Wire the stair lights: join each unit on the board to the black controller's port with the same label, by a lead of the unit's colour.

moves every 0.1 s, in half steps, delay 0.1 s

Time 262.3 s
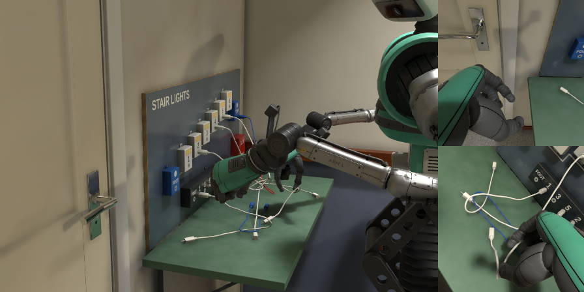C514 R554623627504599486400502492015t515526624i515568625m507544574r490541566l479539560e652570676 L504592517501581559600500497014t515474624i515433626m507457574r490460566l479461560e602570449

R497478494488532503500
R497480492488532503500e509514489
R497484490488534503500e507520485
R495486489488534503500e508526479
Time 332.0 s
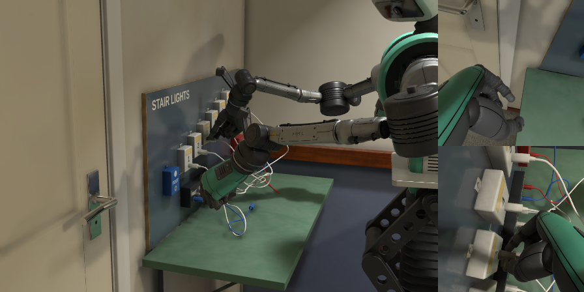C514 R496591651435576492540543581003t514534625i516560626m507545563r490543556l478542551e593561665 L499600531508580560597480514014t515474625i515433625m507457574r490460566l479461559e576538443

R527454507500498500500t500498500i500502500 L502500504
R545426514498488500500t501492500i500507500m500499504r500499504l500498502 L510502525500502500500
R558406526498476502500i499506500l501498503 L523508552500504502500
R567396537498464502500m499499508r500498507l501498506 L536512586499508506500
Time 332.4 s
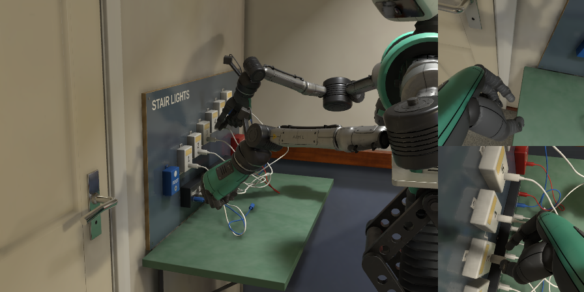C514 R505576654435575486532544584012t514528625i516565626m507544566r490542559l478540553e600556672 L501601536508580560597480513014t515474625i515433625m507457574r490460566l479461559e576547445

R570400545496454500500e580456564 L548514611499510506500
R577414556496444500500m500501504r500501503 L551514621501510506500
R582432564498436498500m500500502r500500502l500500502 L553516622501510508500
R590466569502432496500m500500502r500500502l500500502 L555520620499512508500e483586577
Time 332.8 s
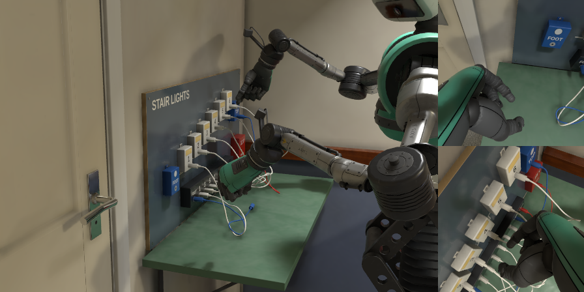C514 R521558663446575461499546589014t514526624i515567626m506544572r490541564l479539558e620547685 L512604560509580559599485505014t515474625i515433625m507457574r490460566l479461559e574571458

R594498571506430497500m500500502 L557520620499512508500e484576581
R594528571510432497500m500500502r500499501 L559522616501512508500
R594546567514436499500r500499501 L561524614501514510500
R595556559516438506500 L564530611501514510500
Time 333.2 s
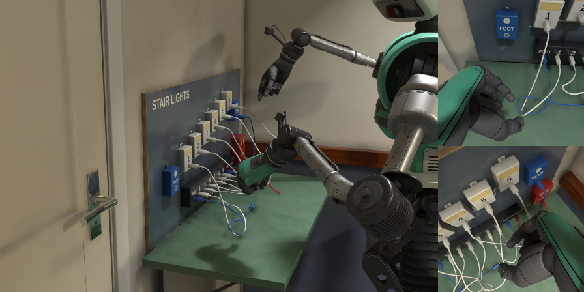C514 R542563677471579445457541581014t514526624i515567626m506543574r490540566l479539559e651532688 L525610585510581558599491495014t515474625i515433625m507457574r490460566l479461559e572587476

R595558553517438510500e604380464 L564532609503512510500e510548583
R598562551519442514500 L562538608503512508500e512540584
R598566548518444518500 L558542606501512506500e516534584
R593566541516446520500 L555542598501510506500e519528578
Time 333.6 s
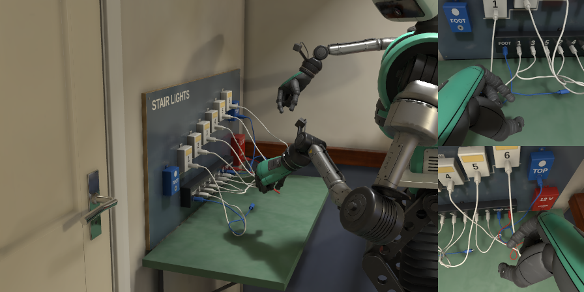C514 R563576687487584447423525559014t514526624i515567626m506543574r490540566l479539559e670512679 L539617608510581558599497486014t515474625i515433625m507457574r490460566l479461559e575596494

R585562534512450519500 L550540587502506504500e520520568
R572552527510458517500 L538534568502504502500e515514554
R555540517507468513500 L526524547502504502500
R529524507503482506500 L512514521
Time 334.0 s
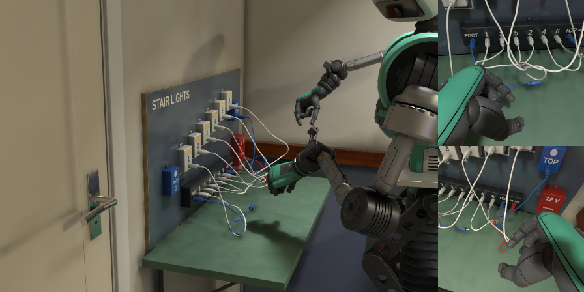C514 R579587693492586450407511534014t514526624i515567626m506543574r490540566l479539559e677515676 L548625623511581558598500482014t515474625i515433625m507457574r490460566l479461559e579599506

R508506501502492502500 L504504504
hold
hold
hold
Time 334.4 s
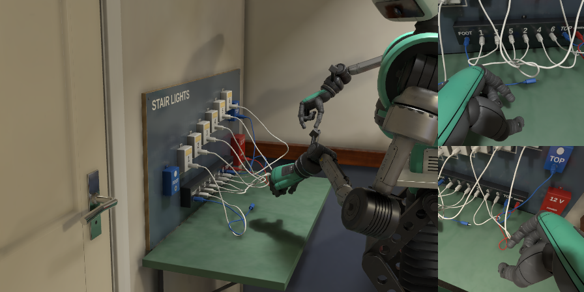C514 R580588693492586450405510531014t514526624i515567626m506543574r490540566l479539559e678516676 L549625624511581558598500481014t515474625i515433625m507457574r490460566l479461559e579599507

hold
L495514510500502500500
L486532519500504500500
R500500500 L475550534498506500500
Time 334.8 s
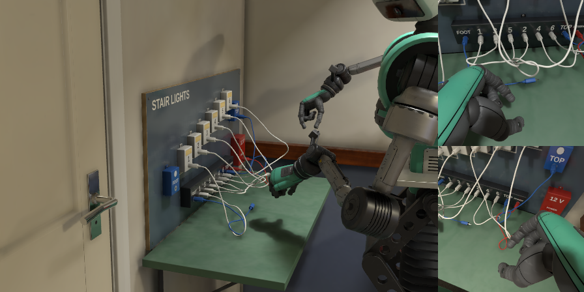C514 R580588693493586450405510531014t514526624i515567626m506543574r490540566l479539559e678516676 L548629626512581558598500480014t515474625i515433625m507457574r490460566l479461559e579599508

L466558543498508500500
L461552547500508500500
L460538542500506500500
L465524535e476486538
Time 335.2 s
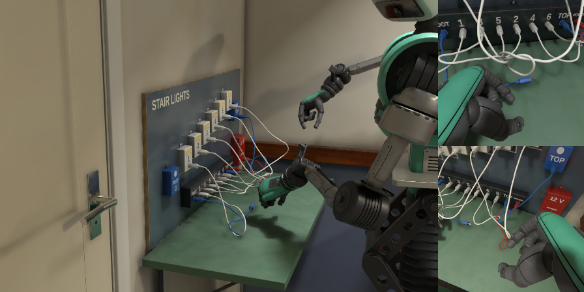C514 R580588693493586450405510531014t514526624i515567626m506543574r490540566l479539559e678516676 L541639634515581557597500475014t515474625i515433625m507457574r490460566l479461559e576598515

L474514524500502500500
L487506511
hold
hold
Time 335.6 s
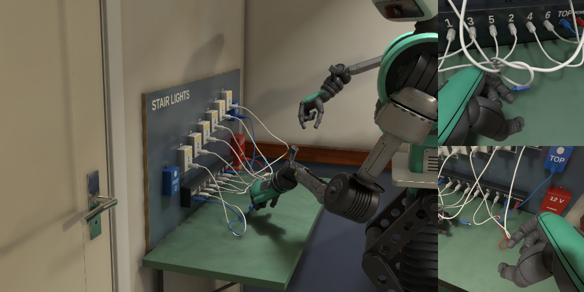C514 R580588693493586450405510531014t514526624i515567626m506543574r490540566l479539559e678516676 L537641639516581556596500474014t515474625i515433625m507457574r490460566l479461559e573596521

L487502513t500499500
L471504527i500501500
L460506536500498502500
L460510536e476474546
